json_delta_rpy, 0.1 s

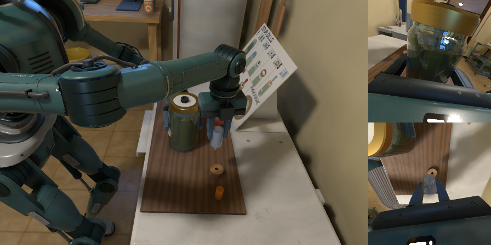R 574 -109 160, 1 -1 -100, 98 20 0, 30. L 482 -1 90, 11 -99 -9, -99 -11 0, 97. Base. Camera 483 -623 608, 0 78 -63, 100 3 4

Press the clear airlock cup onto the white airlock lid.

{"right": {"position": {"x": -5.4, "y": 6.3, "z": 20.0}, "rotation": {"roll": 0.0, "pitch": -0.2, "yaw": -0.1}, "grip": 0.01}, "left": {"grip": 0.79}}
